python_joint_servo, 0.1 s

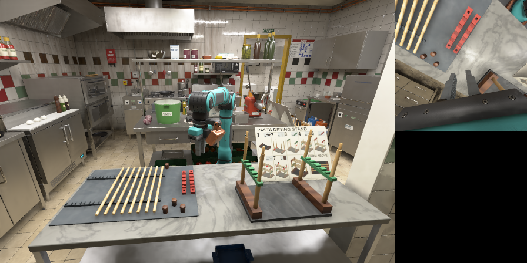R joints 45 3 83 0 94 -72, 499 -439 233, 0 0 -100, -45 89 0, 22. Base. Camera 1146 -753 589, -85 40 -34, 42 91 0
arm.servo_j([0.787, 0.049, 1.444, -0.001, 1.647, -1.259])
arm.gripper.move(0.022)
base.move(0.000, 0.000, 0.000)

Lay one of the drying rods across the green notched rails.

arm.servo_j([0.887, 0.050, 1.529, -0.001, 1.564, -1.132])
